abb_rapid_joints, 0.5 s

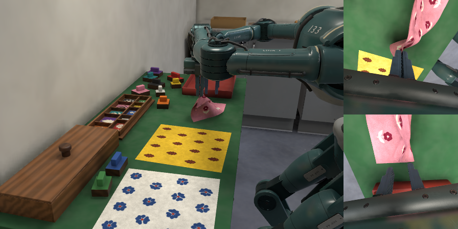R joints 77 56 -83 111 -98 89 -46, 427 -241 53, 0 1 -100, 98 18 0, 30. L joints 87 3 -86 80 87 -94 -9, 447 -60 105, -1 -1 -100, -100 -9 1, 2. Torso joints 312. Base. Camera 279 1020 490, 22 -89 -40, -97 -24 0
T_ROB_R: MoveAbsJ [76.9,55.9,-82.5,110.7,-97.9,89.0,-45.8], vmax, fine, tool0;
T_ROB_R: g_MoveTo 30.4;
T_ROB_L: MoveAbsJ [87.4,3.4,-85.5,80.1,87.3,-93.6,-8.5], vmax, fine, tool0;
T_ROB_L: g_MoveTo 1.7;
Set_torso [312.1];
Set_base [0.0,0.0,0.0];

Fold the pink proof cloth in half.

T_ROB_R: MoveAbsJ [77.9,55.2,-84.5,110.5,-98.0,87.8,-37.1], vmax, fine, tool0;
T_ROB_L: MoveAbsJ [87.4,3.4,-85.5,80.1,87.4,-93.7,-8.5], vmax, fine, tool0;
T_ROB_L: g_MoveTo 0.0;
